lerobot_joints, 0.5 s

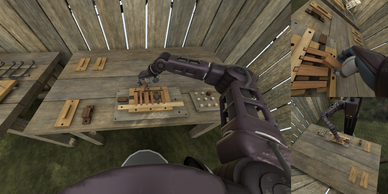R joints 81 36 -89 96 85 -52 -5, 519 -26 99, -2 -3 -100, 45 89 -4, 21, tips 14 22 104, 21 56 106, 5 56 105, -8 36 47, -18 36 43. Torso joints 646. Base. Camera 124 -7 536, 58 -4 -82, -7 -100 0
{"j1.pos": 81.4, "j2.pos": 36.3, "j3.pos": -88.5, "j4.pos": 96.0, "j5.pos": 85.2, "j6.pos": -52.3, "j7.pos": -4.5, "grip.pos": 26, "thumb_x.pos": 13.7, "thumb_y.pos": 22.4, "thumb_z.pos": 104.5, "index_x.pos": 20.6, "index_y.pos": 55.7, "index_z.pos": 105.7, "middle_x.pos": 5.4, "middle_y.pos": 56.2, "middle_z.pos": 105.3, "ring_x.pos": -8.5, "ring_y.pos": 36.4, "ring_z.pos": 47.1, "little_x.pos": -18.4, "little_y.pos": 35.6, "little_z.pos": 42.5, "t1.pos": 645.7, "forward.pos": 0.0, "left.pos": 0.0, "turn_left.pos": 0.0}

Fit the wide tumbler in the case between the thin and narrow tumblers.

{"j1.pos": 78.1, "j2.pos": 46.0, "j3.pos": -84.4, "j4.pos": 97.3, "j5.pos": 102.0, "j6.pos": -60.8, "j7.pos": -39.1, "grip.pos": 8, "thumb_x.pos": 14.9, "thumb_y.pos": 32.6, "thumb_z.pos": 102.2, "index_x.pos": 18.9, "index_y.pos": 49.3, "index_z.pos": 103.7, "middle_x.pos": 5.2, "middle_y.pos": 52.1, "middle_z.pos": 103.5, "ring_x.pos": -8.6, "ring_y.pos": 36.2, "ring_z.pos": 47.1, "little_x.pos": -18.0, "little_y.pos": 35.2, "little_z.pos": 42.9, "t1.pos": 645.7, "forward.pos": 0.0, "left.pos": -0.1, "turn_left.pos": 0.0}
